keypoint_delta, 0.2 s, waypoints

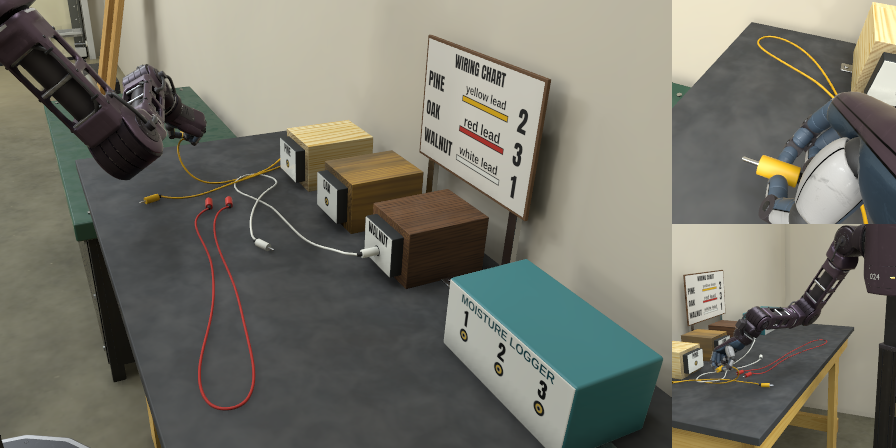R -312 505 1343, -28 84 47, 93 11 35, 3, tips 14 26 90, 16 46 92, 6 37 53, -8 34 48, -18 34 43. Base. Camera 586, 1 46 89, 100 -2 0

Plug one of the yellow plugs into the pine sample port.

R504503492532501516526501503t502515492i504484489m500500500r500500500l500500500 B500500500
